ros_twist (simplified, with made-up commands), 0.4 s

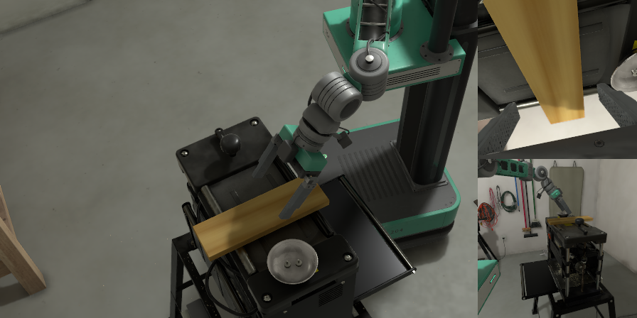R 495 564 1106, 57 14 -81, -24 97 -1, 110. Camera 621 1316 2204, -5 -62 -79, -97 21 -10

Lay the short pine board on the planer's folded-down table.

twist: {linear: {x: 0.037, y: 0.009, z: -0.022}, angular: {x: 0.02, y: 0.01, z: -0.02}}
gripper: {position: 0.110}
